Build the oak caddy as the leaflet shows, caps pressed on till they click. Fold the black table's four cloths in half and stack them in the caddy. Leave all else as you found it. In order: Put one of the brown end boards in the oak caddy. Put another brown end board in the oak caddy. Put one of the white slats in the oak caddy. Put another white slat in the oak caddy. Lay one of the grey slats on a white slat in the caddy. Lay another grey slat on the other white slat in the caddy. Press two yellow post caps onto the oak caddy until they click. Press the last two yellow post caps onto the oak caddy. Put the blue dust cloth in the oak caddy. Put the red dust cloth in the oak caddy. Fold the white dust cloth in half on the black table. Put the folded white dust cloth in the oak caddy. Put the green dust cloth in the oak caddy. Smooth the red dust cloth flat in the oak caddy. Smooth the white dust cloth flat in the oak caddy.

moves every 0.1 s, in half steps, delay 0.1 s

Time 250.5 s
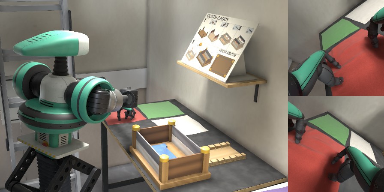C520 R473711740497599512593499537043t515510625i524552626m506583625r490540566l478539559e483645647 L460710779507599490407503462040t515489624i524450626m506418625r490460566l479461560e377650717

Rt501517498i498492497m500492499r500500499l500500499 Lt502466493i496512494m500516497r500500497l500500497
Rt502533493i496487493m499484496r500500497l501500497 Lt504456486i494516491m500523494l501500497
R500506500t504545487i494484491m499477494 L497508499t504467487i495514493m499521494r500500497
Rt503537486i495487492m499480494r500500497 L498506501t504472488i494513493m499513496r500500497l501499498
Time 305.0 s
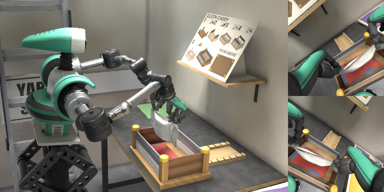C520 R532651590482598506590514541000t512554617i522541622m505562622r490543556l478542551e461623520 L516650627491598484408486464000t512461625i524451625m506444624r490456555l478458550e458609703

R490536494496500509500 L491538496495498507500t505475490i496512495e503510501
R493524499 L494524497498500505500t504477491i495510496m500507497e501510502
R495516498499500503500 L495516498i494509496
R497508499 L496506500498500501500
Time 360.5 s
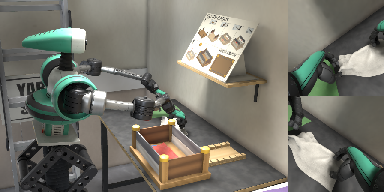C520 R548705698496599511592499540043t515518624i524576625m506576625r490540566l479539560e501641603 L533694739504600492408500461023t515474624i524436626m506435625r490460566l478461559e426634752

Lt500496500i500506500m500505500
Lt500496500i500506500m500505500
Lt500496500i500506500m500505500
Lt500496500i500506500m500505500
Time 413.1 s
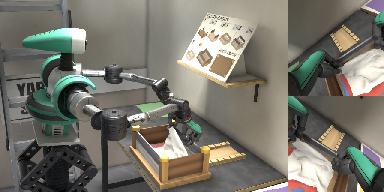C520 R551678598480598505590516541000t515540625i524551626m506551625r490540566l479539560e475627529 L537676636483597484409478464000t514460625i524451625m507448627r490457556l478458551e461628695

R492500498t503528486i496486493m499487492r500500497l501500497 L492482498503498494500
R492502498503500496500t503524488i496488494m499489493r500500497 L492482498503500494500
R493502499503500496500t502515494i497493497m500493497r500500497l501501497 L491482496502500495500
R492502498503502496500t500503499i498499500m500498500r500500497 L491482496502500495500
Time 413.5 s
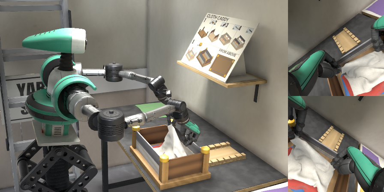C520 R549679598484598507591512541000t515547622i524548625m505548624r490540563l479539557e473627527 L536672636488598486409484462000t514460625i524451625m507449627r490457556l478458551e461627697

R492502498502502495500t499497501i501500500m500501501r500500497l500500498 L489482497503500494500
R492502498i500499500m500501500r500500497l500500498 L489482497503500494500
R492500498501500497500t500498500r500501498l500501498 L489482497503500494500
R492500498503500496500i499499500l500501499 L489484497503498494500
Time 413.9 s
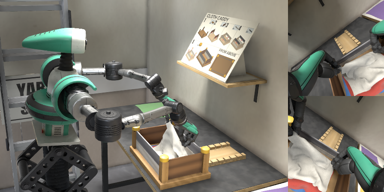C520 R548679598487599508591509540000t515545623i525551626m505549625r490540559l479540554e470627525 L534668635493599488408489462000t514460625i524451625m507449627r490457556l478458551e461625699

R492500498503500496500r500501500 L491486496503498494500e497484506
R492500498501500497500m500501500r500500501l500500501 L491486496502500495500
R495500498501500497500 L494490497
R496500500 L496494500501500497500
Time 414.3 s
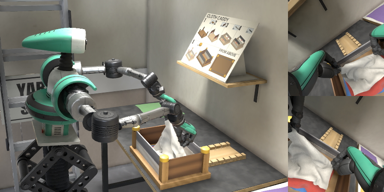C520 R546679597489599509591506540000t515544623i525550626m505549624r490541559l478540554e468626524 L532665635498599490408494461000t513460625i524451625m507449627r490457556l478458551e461622700

R497500499 L498496501
Rm499501501
hold
Rt500499500
hold
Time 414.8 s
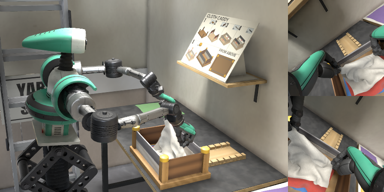C520 R546679597490599509591506540000t515544623i525550626m505550625r490541560l478540554e467626523 L531665635499599490408495461000t513460625i524451625m507449627r490457556l478458551e461622701

R500498500t500496500i501502500m500503500r500500501l501500501 L499496498
R499494498t500486501i502512501m500512501r500500502l500500502 L497490499
R498490497503500501500t500477501i502523501m500519501l500500503 L497484499
R498486497504500500500t500478501i500519500m501521501r500500502 L495478498e499480498
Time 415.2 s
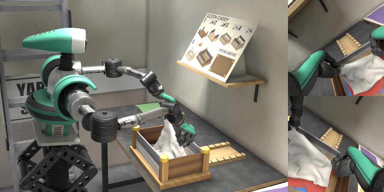C520 R546679597490599509591506540005t515536623i526555627m504557625r490541561l479540556e467626523 L531664634499599490408495461000t513460625i524451625m507449627r490457556l478458551e461621701

R497482495504500500500i499516499m501515500r500500502 L494472497502500499500e496466500
R497480495505500502500t500494500i498507499l500500502 L494470497e496468497
R497482495507502501500t500499500r500500502 L494468494
R497482495507502501500m501500500 L495466496499500498500
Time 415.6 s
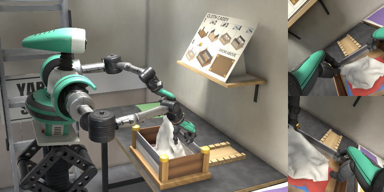C520 R545675596489598514592505540042t515518624i525575626m505575626r490541563l478540558e465626522 L530658634499600491408496461000t513460625i524451625m507449627r490457556l478458551e460616700

R496484493506500503500r500500502l500499501 L494468497e497478499
R496484493508500502500t500501501i500499500r500499502l501499501 L494468497e494462497
R497484495508500502500 L495468496e493464495
R497484495508500502500 L495466496e495480496
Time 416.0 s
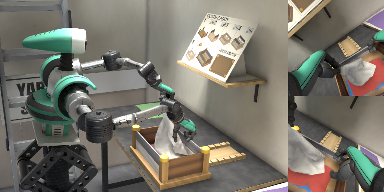C520 R544672595488597519592503540041t515519624i524575626m506575626r490540566l479539560e463625521 L529651633500600491408496461000t513460625i524451625m507449627r490457556l478458551e459610700

R496486493508500502500 L494468494501500497500e497484495
R496486493508500502500 L495468496e495480496
R497488495508500502500 L495468496e492470493
R497486495510500501500 L495464496499500498500e492468493
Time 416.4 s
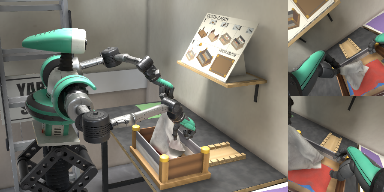C520 R544669594486596525592503540040t515519625i524574626m506575626r491540566l479539560e461625520 L528644632501600491408497461000t513460625i524451625m507449627r490457556l478458551e458606699

R494490494511502503500 L494468494e493478495
R496490493511502503500 L494470494497500499500
R497488495511500503500 L496466493498500497500e493478495
R496490493511500503500 L497468495e487468493
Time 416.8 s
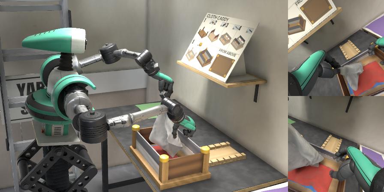C520 R543666592485593533592501539040t515519625i524574626m506575626r491540566l479539560e458625519 L527637630502599490408498461000t513460625i524451625m507449627r490457556l478458551e457600697

R496490493514500504500 L494468494498498497500e489470492
R496490493514500504500 L494468494e493482495
R497492495511500503500 L496468493496500497500e495488496
R497496495509502504500 L499474494
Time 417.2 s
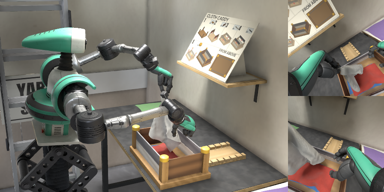C520 R542664591482589541592500540040t515519625i524574626m506575626r491540566l479539560e456625518 L526630629504599489408500461000t513460625i524451625m507449627r490457556l478458551e455595696

R496496497508502502500 L499482498
R497496499505500502500 L499488498499500498500
L499492498
R500500500
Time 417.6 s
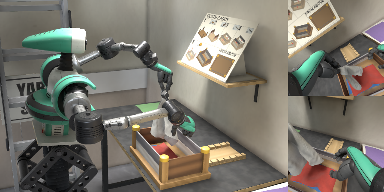C520 R542663591481587546592500539040t515519625i524574626m506575626r491540566l479539560e455625518 L526626628505599487408500461000t513460625i524451625m507449627r490457556l478458551e454593695

R500500500
hold
hold
hold
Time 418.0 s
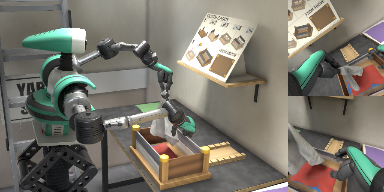C520 R542663591481587546592500539040t515519625i524574626m506575626r491540566l479539560e455625518 L526626628505599487408500461000t513460625i524451625m507449627r490457556l478458551e454593695

hold
hold
hold
hold
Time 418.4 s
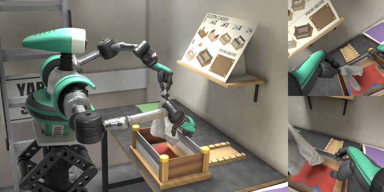C520 R542663591481587546592500539040t515519625i524574626m506575626r491540566l479539560e455625518 L526626628505599487408500461000t513460625i524451625m507449627r490457556l478458551e454593695

hold
hold
hold
Rm500499500
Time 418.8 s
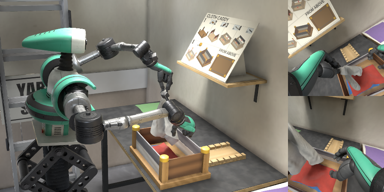C520 R542663591481587546592500539040t515519625i524574626m506575626r491540566l479539560e455625518 L526626628505599487408500461000t513460625i524451625m507449627r490457556l478458551e454593695

Rt500497500i500503500m500502500 L501498502500504500500
R500498500503500501500 L502498503500508500500e494488506
R500496500505502502500 L505496504500512500500e490484510
R497496499505504502500 L506494506500516500500
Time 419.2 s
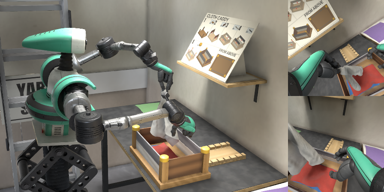C520 R542663591480586547592500539045t515517625i524577626m506577626r491540566l479539560e455625518 L526626628505599487407500464000t513460625i524451625m507449627r490457556l478458551e453592696

R497496499505504502500 L506494506500520500500
R499496498506502503500 L508496507500524500500
R499496498506502503500 L510496506500526500500
R499496498506504503500 L510496506498524501500
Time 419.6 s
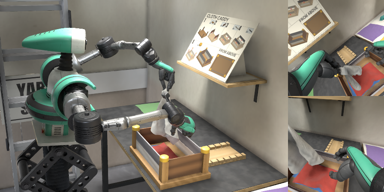C520 R541662591480584551593500537045t515516625i524577626m506577626r491540566l479539560e454625517 L528625629503599487403500478000t513460625i524451625m507449627r490457556l478458551e453593699

R499496498508504502500 L508494507498524501500e499506519
R497496499508504502500 L508496507500526500500e495498516
R497496499508504502500 L508496507500526500500e495494512
R497496499506504503500 L508496507500526500500e496502514
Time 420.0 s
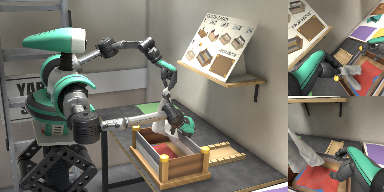C520 R541661591480580557594500534045t515516625i524577626m506577626r491540566l479539560e453625517 L530624631500599486400500499000t513460625i524451625m507448627r490457556l478458551e453594703

R499496498508504502500 L509496509500528500500
R499496498508504502500 L511496508500528500500
R499494498508504502500 L510496506497528499500e502506508
R497496499508504502500 L508496507498530501500e500502504
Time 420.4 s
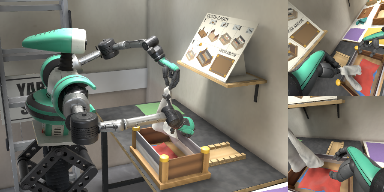C520 R541660591480576562595500531045t515516625i524577626m506577626r491540566l479539560e451625517 L532623632497599486402500520000t513460625i524451625m507448627r490457556l478458551e453596705

R497496499508504502500 L508496507500530500500e504508500
R499496498508504502500 L509498504500530500500e506508494
R499496498508504502500 L509496504500526500500e502500492
R499498498505504502500 L507496505500522500500
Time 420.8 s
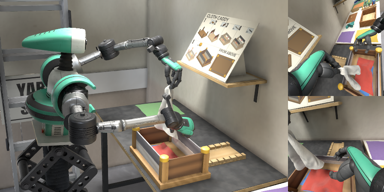C520 R541659590481572567596500528045t515516625i524577626m506577626r491540566l479539560e450625516 L534623634494599487409500541000t513460625i524451625m507448627r490457556l478458551e454597705

R498498501505502502500 L502498503500516500500
R500498500503502501500 L501498502500510500500
R500498500
L500500500500502500500
